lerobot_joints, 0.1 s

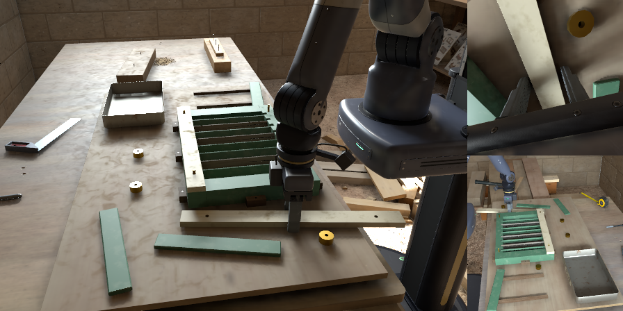R joints -37 49 104 0 28 -135, 365 230 42, 0 0 -100, 15 99 0, 48. Torso joints 519. Base. Camera 564 835 520, -13 -87 -48, -99 15 0
{"j1.pos": -36.9, "j2.pos": 48.5, "j3.pos": 104.0, "j4.pos": 0.5, "j5.pos": 27.6, "j6.pos": -134.7, "grip.pos": 44, "t1.pos": 518.9, "forward.pos": 0.0, "left.pos": 0.0, "turn_left.pos": 0.0}

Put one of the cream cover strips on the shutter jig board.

{"j1.pos": -36.8, "j2.pos": 44.6, "j3.pos": 104.4, "j4.pos": 0.4, "j5.pos": 31.2, "j6.pos": -132.2, "grip.pos": 47, "t1.pos": 518.9, "forward.pos": 0.1, "left.pos": 0.0, "turn_left.pos": 0.0}
